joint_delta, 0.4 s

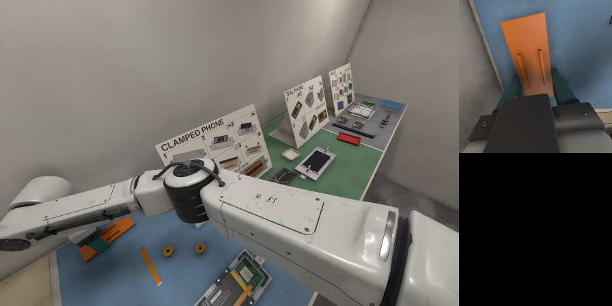R joints -3 72 -87 57 73 -82 144, 928 286 15, 0 0 -100, -99 -11 0, 57. Torso joints 411. Base. Head -44 40. Camera 504 137 539, 55 -53 -65, -69 -72 0

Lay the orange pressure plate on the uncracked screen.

R529558529577532427535490 B500500500
